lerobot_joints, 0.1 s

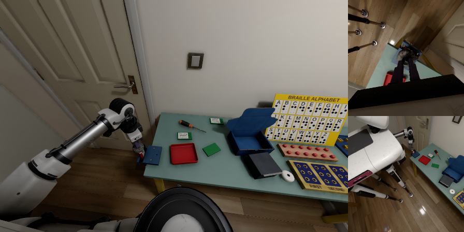R joints -104 91 83 127 -95 -95 19, 526 247 161, 0 0 -100, 67 74 -1, 15. Torso joints 640. Base. Camera 251 14 655, 70 12 -70, 17 -99 0
{"j1.pos": -104.5, "j2.pos": 91.1, "j3.pos": 83.1, "j4.pos": 127.5, "j5.pos": -95.3, "j6.pos": -94.9, "j7.pos": 18.6, "grip.pos": 14, "t1.pos": 640.1, "forward.pos": 0.0, "left.pos": 0.0, "turn_left.pos": 0.0}

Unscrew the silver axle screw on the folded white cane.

{"j1.pos": -104.2, "j2.pos": 89.9, "j3.pos": 82.4, "j4.pos": 127.4, "j5.pos": -94.8, "j6.pos": -96.3, "j7.pos": 46.8, "grip.pos": 14, "t1.pos": 639.0, "forward.pos": -0.1, "left.pos": 0.2, "turn_left.pos": 0.0}
